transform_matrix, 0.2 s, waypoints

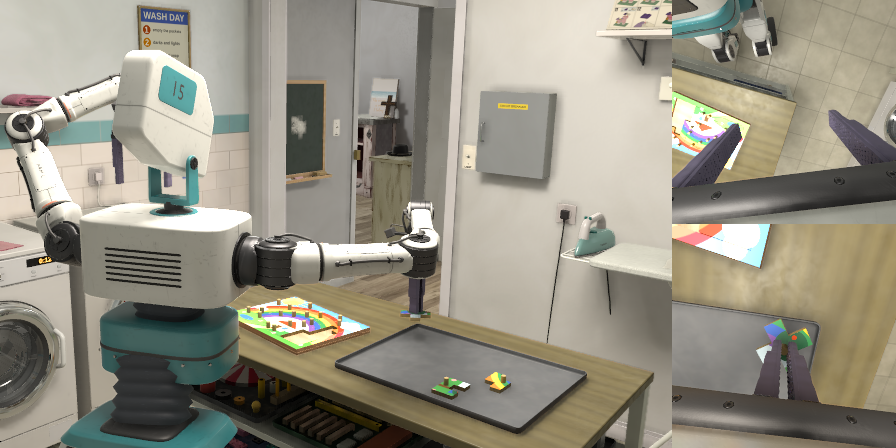R 510 -468 85, 0 -1 -100, 90 -43 1, 9. L 356 236 406, 0 0 -100, 0 100 0, 128. Base. Camera -1274 -709 697, 95 25 -21, 26 -97 2
right matrix: 0.426 0.905 0.003 0.510 0.905 -0.426 -0.005 -0.468 -0.003 0.005 -1.000 0.085; gripper: 0.009
left matrix: -1.000 0.000 -0.001 0.356 0.000 1.000 0.000 0.236 0.001 0.000 -1.000 0.406; gripper: 0.128
base: 0.000 0.000 0.000

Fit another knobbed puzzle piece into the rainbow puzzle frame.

right matrix: 0.569 0.822 -0.002 0.503 0.822 -0.569 0.002 -0.449 0.000 -0.003 -1.000 0.086; gripper: 0.000
